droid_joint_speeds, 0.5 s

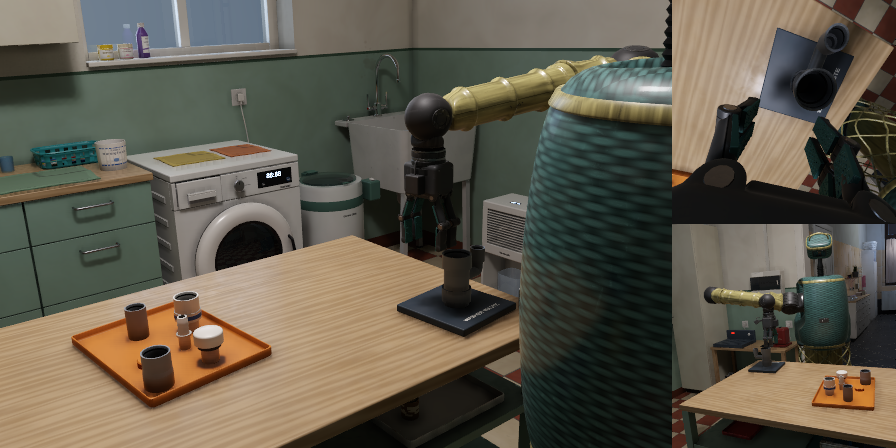R joints 130 73 53 137 100 84 -17, 492 -315 164, -1 1 -100, -97 23 1, 71. Torso joints 615. Base. Camera -33 770 561, 54 -79 -29, -83 -55 -4

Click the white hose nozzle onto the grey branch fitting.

[-0.22, -0.66, 0.14, -0.38, 0.13, -0.26, 0.00, 0.44, 0.002, 0.000, 0.000, -0.002]
